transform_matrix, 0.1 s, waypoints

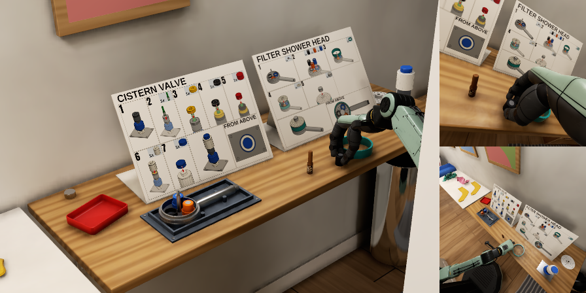R 506 -207 32, 23 11 -97, 88 -45 15, 19, tips 20 33 148, 31 72 150, 8 71 149, -13 48 79. Base. Camera -368 1170 908, 62 -63 -46, -73 -69 -4
matrix: 0.422 0.878 0.225 0.506 0.885 -0.453 0.106 -0.207 0.195 0.155 -0.969 0.032; gripper: 0.019; thumb: 0.020 0.033 0.148; index: 0.031 0.072 0.150; middle: 0.008 0.071 0.149; ring: -0.013 0.048 0.079
base: 0.000 0.000 0.000

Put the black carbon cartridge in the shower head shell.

matrix: 0.430 0.874 0.226 0.506 0.881 -0.461 0.104 -0.207 0.195 0.155 -0.969 0.052; gripper: 0.004; thumb: 0.021 0.049 0.145; index: 0.030 0.064 0.148; middle: 0.008 0.066 0.147; ring: -0.013 0.048 0.073
